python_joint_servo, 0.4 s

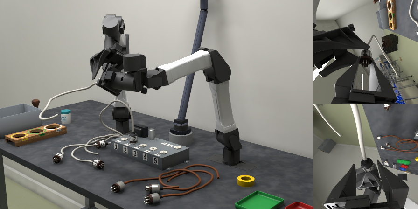R joints 42 10 55 68 93 -42, 398 -47 334, 58 45 -68, -81 26 -52, 60. L joints 22 12 93 -12 25 55, 403 -19 330, 5 -100 -2, 54 4 -84, 31. Camera 1538 1267 692, -71 -65 -25, -67 74 -2
right.servo_j([0.734, 0.180, 0.954, 1.182, 1.624, -0.739])
right.gripper.move(0.060)
left.servo_j([0.377, 0.202, 1.626, -0.214, 0.431, 0.962])
left.gripper.move(0.031)

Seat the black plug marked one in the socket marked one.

right.servo_j([0.712, 0.187, 0.736, 1.404, 1.575, -0.582])
left.servo_j([0.387, 0.216, 1.600, -0.117, 0.460, 0.740])
left.gripper.move(0.021)
